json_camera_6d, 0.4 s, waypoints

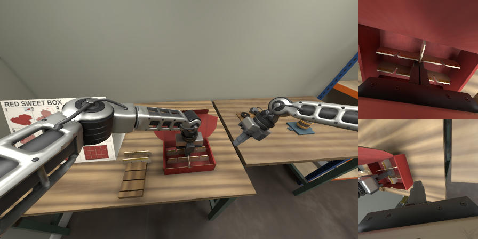R 251 101 523, -47 69 56, 88 29 37, 0. L 40 161 569, 0 75 67, 99 -7 8, 1. Base. Head -6 42. Camera 536, 0 -74 -67
{"right": {"position": [0.251, 0.101, 0.523], "rotation": [-0.093, -0.664, 0.742, 0.880, 0.294, 0.374], "gripper": 0.000}, "left": {"position": [0.040, 0.161, 0.569], "rotation": [-0.103, -0.662, 0.742, 0.995, -0.065, 0.080], "gripper": 0.001}, "base": [0.000, 0.000, 0.000], "head": [-0.113, 0.732]}

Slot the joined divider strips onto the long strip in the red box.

{"right": {"position": [0.250, 0.101, 0.524], "rotation": [-0.093, -0.664, 0.742, 0.880, 0.295, 0.373], "gripper": 0.000}, "left": {"position": [0.039, 0.162, 0.569], "rotation": [-0.110, -0.658, 0.745, 0.994, -0.069, 0.086], "gripper": 0.015}, "base": [0.000, 0.000, -0.001], "head": [-0.098, 0.725]}
